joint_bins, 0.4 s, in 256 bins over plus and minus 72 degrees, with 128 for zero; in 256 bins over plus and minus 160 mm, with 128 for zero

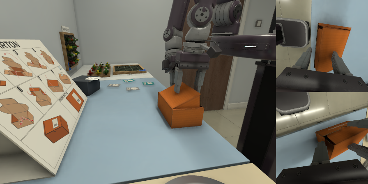R joints -17 23 52 91 85 22 -61, 389 -3 71, 8 41 -91, 6 91 42, 0. L joints -17 40 7 123 -3 7 -75, 385 90 97, 6 -1 -100, 99 -9 6, 60. Torso joints 712. Base. Camera 629 529 258, -16 -93 -34, -99 17 -2

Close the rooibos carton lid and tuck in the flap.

128 128 128 128 128 128 128 0 126 125 139 130 116 119 142 163 128 128 128 128
